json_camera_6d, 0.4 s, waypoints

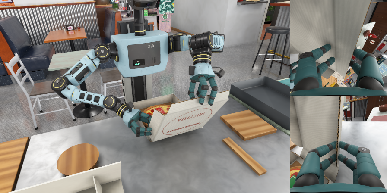R 23 142 782, 78 50 -37, -62 57 -54, 0, tips 19 -7 127, 19 6 127, -19 4 126, -19 -8 127. L 196 19 647, -5 98 -17, 25 -15 -96, 32, tips 19 23 130, 19 -26 130, -19 -17 129, -19 26 131. Base. Camera 622, -5 -87 -50
{"right": {"position": [0.023, 0.142, 0.782], "rotation": [0.065, -0.650, -0.757, -0.618, 0.569, -0.542], "gripper": 0.000, "thumb": [0.019, -0.007, 0.127], "index": [0.019, 0.006, 0.127], "middle": [-0.019, 0.004, 0.126], "ring": [-0.019, -0.008, 0.127]}, "left": {"position": [0.196, 0.019, 0.647], "rotation": [0.968, 0.092, 0.234, 0.246, -0.150, -0.958], "gripper": 0.032, "thumb": [0.019, 0.023, 0.130], "index": [0.019, -0.026, 0.130], "middle": [-0.019, -0.017, 0.129], "ring": [-0.019, 0.026, 0.131]}, "base": [0.000, 0.000, 0.000]}

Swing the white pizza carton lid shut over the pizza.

{"right": {"position": [0.023, 0.141, 0.782], "rotation": [0.067, -0.659, -0.749, -0.617, 0.562, -0.550], "gripper": 0.000, "thumb": [0.018, 0.005, 0.120], "index": [0.019, -0.017, 0.111], "middle": [-0.019, -0.014, 0.115], "ring": [-0.019, 0.020, 0.107]}, "left": {"position": [0.194, 0.014, 0.653], "rotation": [0.987, 0.074, 0.146, 0.164, -0.420, -0.892], "gripper": 0.023, "thumb": [0.019, 0.023, 0.131], "index": [0.019, -0.023, 0.131], "middle": [-0.019, -0.023, 0.131], "ring": [-0.019, 0.023, 0.131]}, "base": [0.000, 0.000, 0.000]}
